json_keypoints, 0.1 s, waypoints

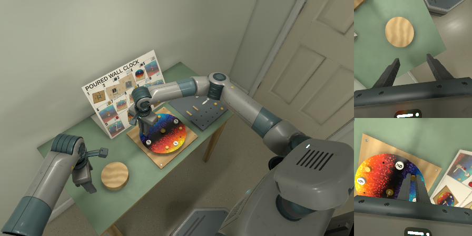R 653 -39 54, 0 0 -100, 98 22 0, 14. L 586 286 155, 0 0 -100, -90 44 0, 80. Base. Camera 198 318 980, 35 -47 -81, -73 -68 8
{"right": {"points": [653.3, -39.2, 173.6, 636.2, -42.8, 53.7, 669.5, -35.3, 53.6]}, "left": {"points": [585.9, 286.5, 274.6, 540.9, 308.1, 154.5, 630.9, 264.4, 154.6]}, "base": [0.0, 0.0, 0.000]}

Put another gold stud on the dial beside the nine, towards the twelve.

{"right": {"points": [654.2, -35.0, 166.8, 640.8, -38.0, 46.9, 666.1, -32.1, 46.7]}, "left": {"points": [586.7, 285.8, 274.6, 541.0, 307.5, 154.9, 631.1, 264.1, 154.4]}, "base": [-0.4, 0.0, 0.000]}
